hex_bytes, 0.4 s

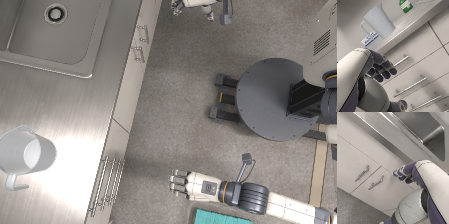R 81 894 474, 0 100 0, -98 0 21, 96, tips 15 -12 123, 21 106 124, 4 106 125, -13 107 122, -28 104 102. L 47 959 -23, -48 87 11, 85 49 -18, 49, tips 15 -14 124, 21 -78 126, 4 -79 125, -12 -79 122, -27 -81 109. Base. Camera 1849, 0 98 18, 100 0 0

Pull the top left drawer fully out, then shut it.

8008008008008008000008008008008008008008008008008008008008008008005BC5BBB61B338138117F78008158008007F1800800800800800800800800800800800800800
